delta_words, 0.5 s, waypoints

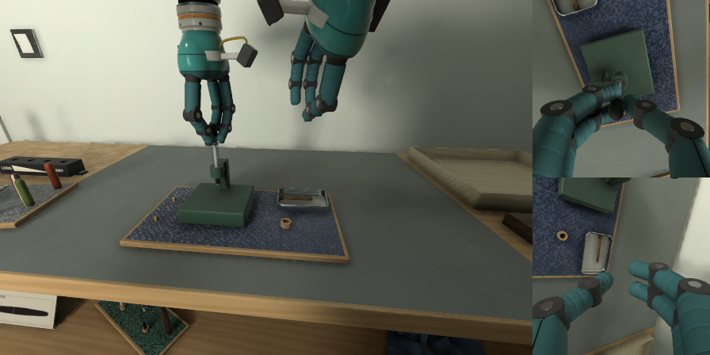R 58 41 342, -13 82 56, -16 -57 80, 14, tips 0 -17 146, 12 15 147, -12 15 146. L -92 97 382, 0 100 0, -40 0 -91, 1, tips 0 9 145, 12 -8 146, -12 -10 146. Base. Head 8 25. Camera 1057, 0 42 91, 100 0 0

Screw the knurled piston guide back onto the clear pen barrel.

R right 0 open 1t500500500i500501500m500500500 L up 2 cw 14 close 1t500493497i500505498m500504498 B500500500
